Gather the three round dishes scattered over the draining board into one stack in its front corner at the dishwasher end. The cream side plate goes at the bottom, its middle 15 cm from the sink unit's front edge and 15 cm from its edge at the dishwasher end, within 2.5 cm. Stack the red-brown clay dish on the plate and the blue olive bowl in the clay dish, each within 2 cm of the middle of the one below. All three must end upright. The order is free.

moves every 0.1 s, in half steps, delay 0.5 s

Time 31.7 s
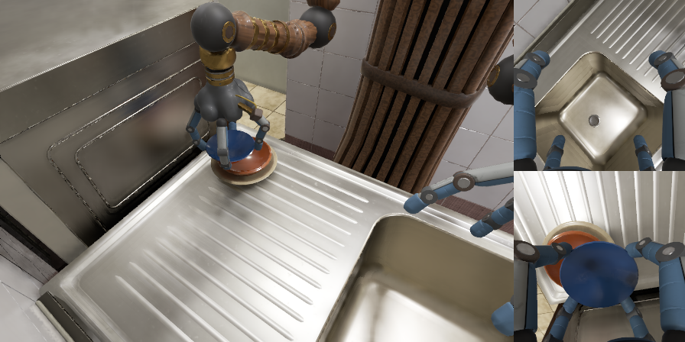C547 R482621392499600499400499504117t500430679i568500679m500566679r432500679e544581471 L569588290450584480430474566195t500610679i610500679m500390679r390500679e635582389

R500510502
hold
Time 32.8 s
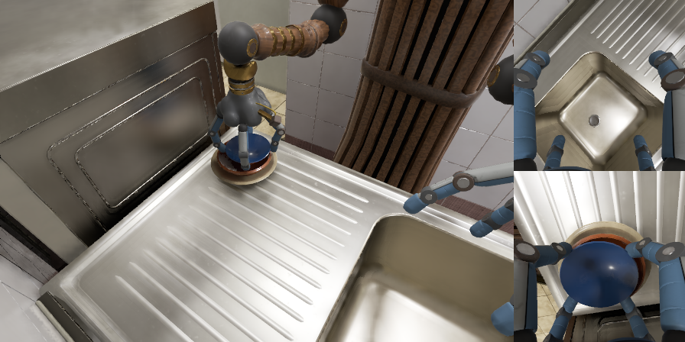C547 R487630397500600500400500504119t500429679i569500679m500567679r431500679e549582477 L569588290450584480430474566195t500610679i610500679m500390679r390500679e635582389

R502462502t500486500i515500500m500517500r485500500
R502450500498500500500t500484500i517500500m500518500r483500500
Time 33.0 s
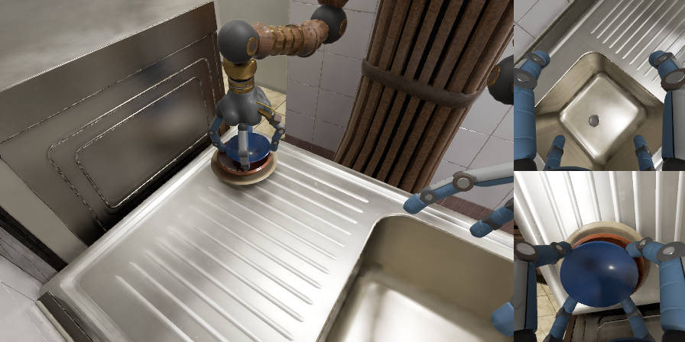C547 R487630397500600500400500504120t500428679i569500679m500568679r430500679e549582477 L569588290450584480430474566195t500610679i610500679m500390679r390500679e635582389

R508434493492500507500t500483500i517500500m500518500r483500500
R519424486485500511500t500486500i518500500m500518500r482500499
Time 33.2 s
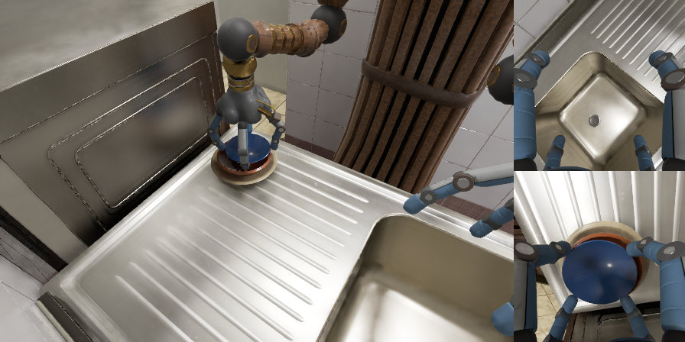C547 R487628397500600500400500504124t500426679i571500679m500570679r429500679e549582476 L569588290450584480430474566195t500610679i610500679m500390679r390500679e635582389

R532426477477500516500t500485500i518500500m500518500r482500499
R542434467473500520500
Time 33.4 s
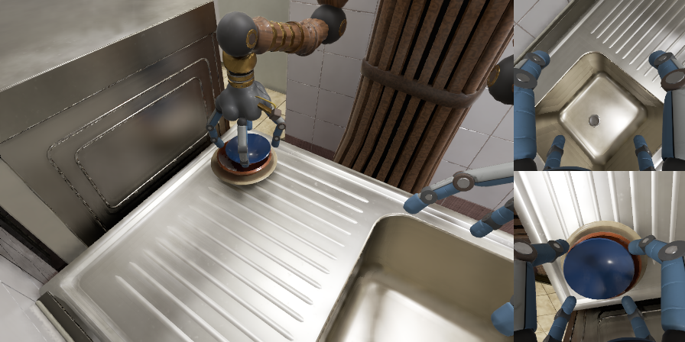C547 R487625397500600500400500504138t500420679i579500679m500578679r421500679e548581476 L569588290450584480430474566195t500610679i610500679m500390679r390500679e635582389

R549446460474500522500t500494500
R553456456472500522500t500498500
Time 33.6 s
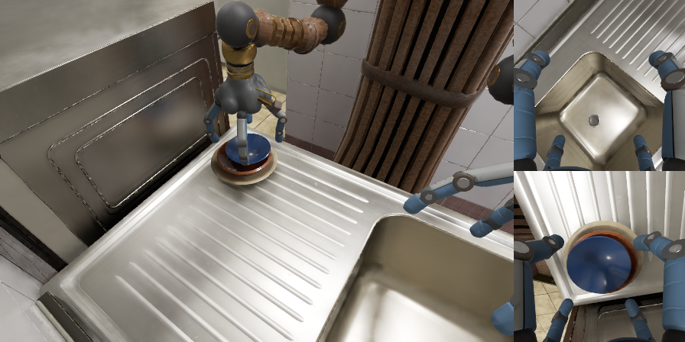C547 R487616396498600497400498504167t500406679i592500679m500592679r408500680e548581476 L569588290450584480430474566195t500610679i610500679m500390679r390500679e635582389

R551464456475500518500
R547468460479500516500
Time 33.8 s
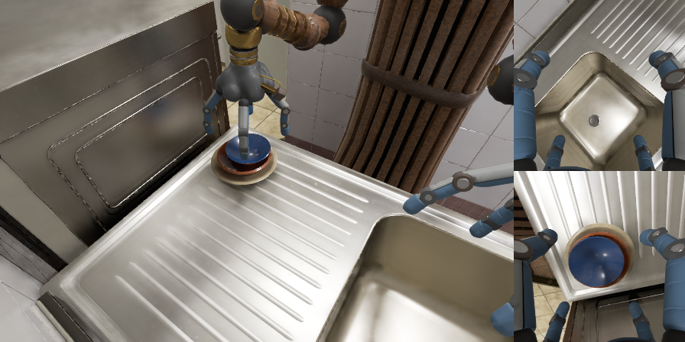C547 R489610394494599492400494504183t500399679i601500679m500601679r399500679e551582478 L569588290450584480430474566195t500610679i610500679m500390679r390500679e635582389

R538474467485500511500
R528480476488500507500
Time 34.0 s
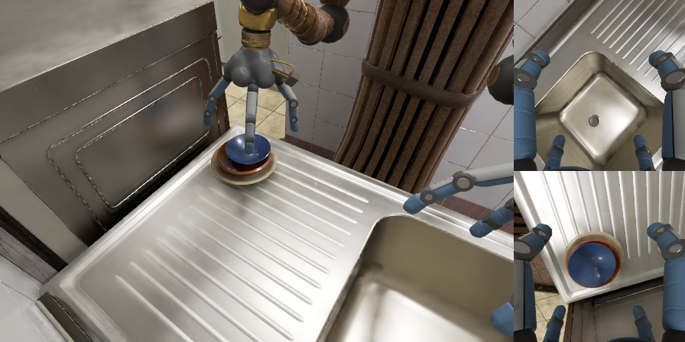C547 R495602388484597480401485506196t500391679i610500679m500610679r390500679e554582481 L569588290450584480430474566195t500610679i610500679m500390679r390500679e635582389

R515488487
hold
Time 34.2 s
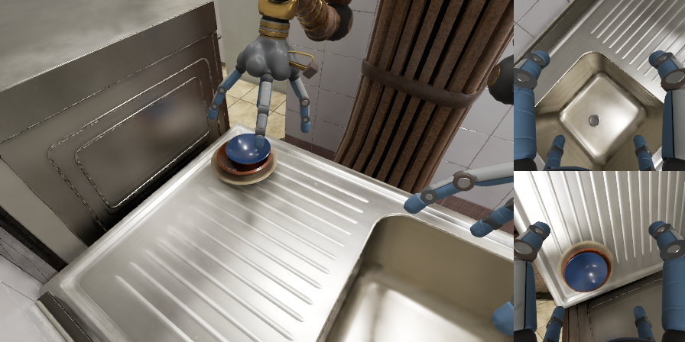C547 R499599384478594472402480507196t500390679i610500679m500610679r390500679e557582485 L569588290450584480430474566195t500610679i610500679m500390679r390500679e635582389

hold
hold
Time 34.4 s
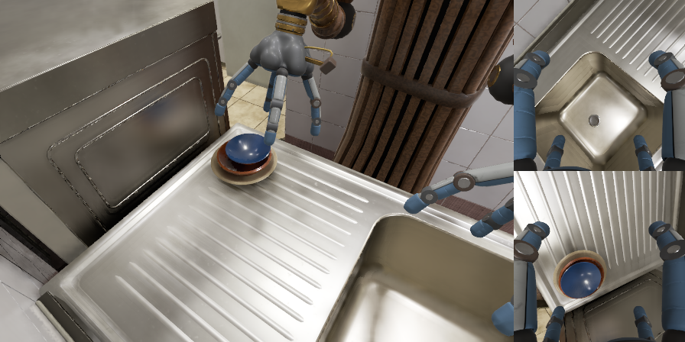C547 R504595378472590466404474509196t500390679i610500679m500610679r390500679e559582487 L569588290450584480430474566195t500610679i610500679m500390679r390500679e635582388

hold
hold
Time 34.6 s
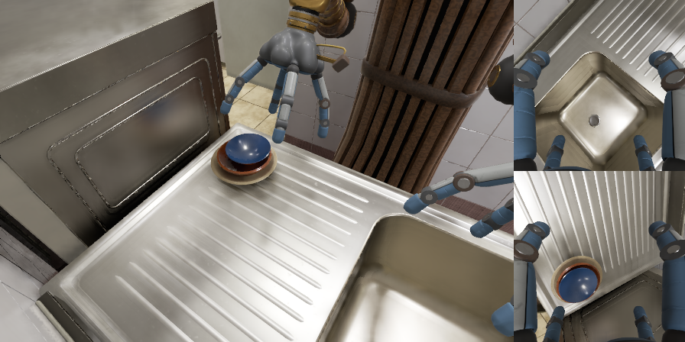C547 R506593376471589464404473510196t500390679i610500679m500610679r390500679e559582487 L569588290450584480430474566195t500610679i610500679m500390679r390500679e635582388

hold
hold
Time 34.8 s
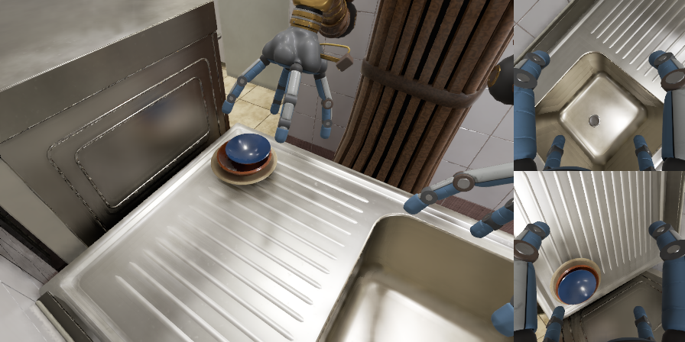C547 R506593376471589463404473510196t500390679i610500679m500610679r390500679e559582487 L569588290450584480430474566195t500610679i610500679m500390679r390500679e635582388

hold
hold
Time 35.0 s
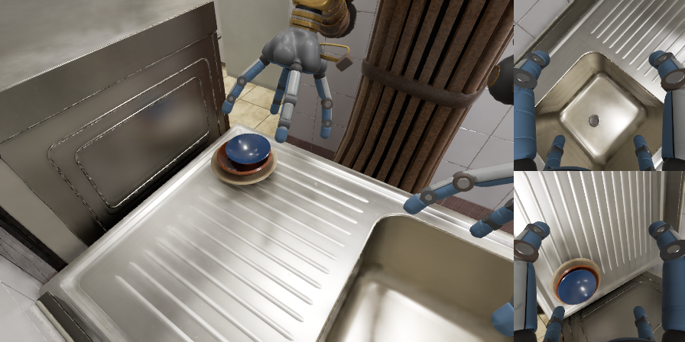C547 R506593376471589463404473510196t500390679i610500679m500610679r390500679e559582487 L569588290450584480430474566195t500610679i610500679m500390679r390500679e635582389

hold
hold
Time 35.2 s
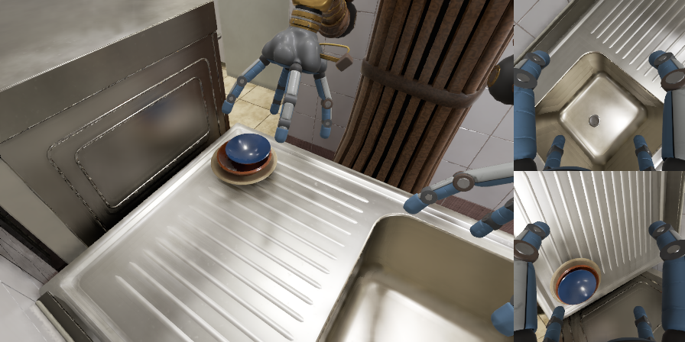C547 R506593376471589463404473510196t500390679i610500679m500610679r390500679e559582487 L569588290450584480430474566195t500610679i610500679m500390679r390500679e635582389

hold
hold
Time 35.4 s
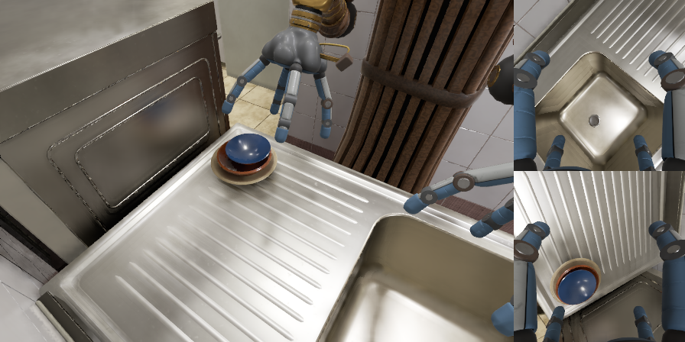C547 R506593376471589463404473510196t500390679i610500679m500610679r390500679e559582487 L569588290450584480430474566195t500610679i610500679m500390679r390500679e635582389

hold
hold
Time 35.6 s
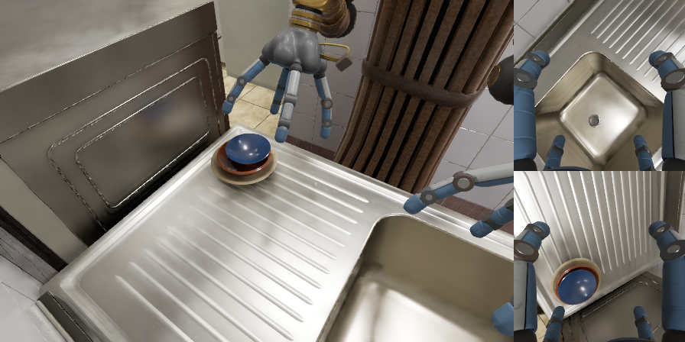C547 R506593376471589463404473510196t500390679i610500679m500610679r390500679e559582487 L569588290450584480430474566195t500610679i610500679m500390679r390500679e635582389

done
